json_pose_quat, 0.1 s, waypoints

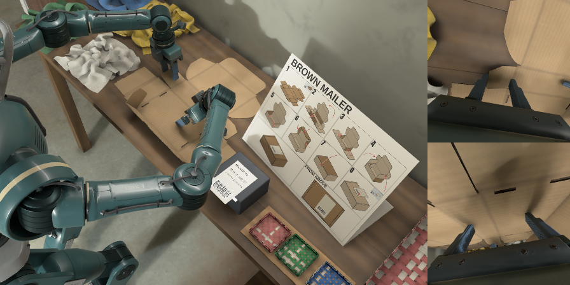R 568 -90 18, 1 58 -81, -100 1 0, 110. L 619 83 32, 1 -8 -100, -5 -100 8, 46. Base. Camera 8 -779 1094, 40 43 -81, 73 -68 0
{"right": {"position": [0.568, -0.090, 0.018], "rotation": [0.219, -0.672, 0.675, 0.214], "gripper": 0.110}, "left": {"position": [0.619, 0.083, 0.032], "rotation": [0.039, 0.999, -0.026, 0.004], "gripper": 0.046}, "base": [0.000, 0.000, 0.000]}

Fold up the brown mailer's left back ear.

{"right": {"position": [0.569, -0.092, 0.003], "rotation": [0.218, -0.676, 0.675, 0.198]}, "left": {"position": [0.617, 0.066, 0.052], "rotation": [0.045, 0.998, -0.033, 0.000], "gripper": 0.045}}
